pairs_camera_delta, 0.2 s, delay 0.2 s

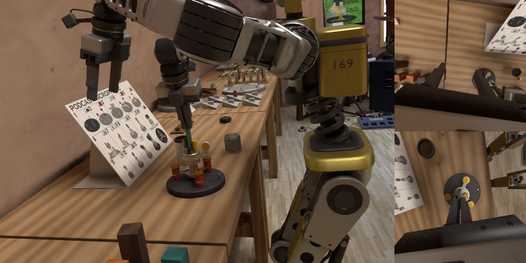R -29 -21 990, 19 85 50, 96 -6 -27, 5. L -205 -90 793, -18 90 40, 39 -31 87, 67. Base. Camera 1256, -13 -95 -28

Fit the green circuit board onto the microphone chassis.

R: position x=+0 y=+1 z=+3 rotation rx=-2.5 ry=+0.2 rz=+0.6 grip=-5 | L: position x=+0 y=+0 z=+0 | base forward=+0 left=+0 turn_left=+0.0
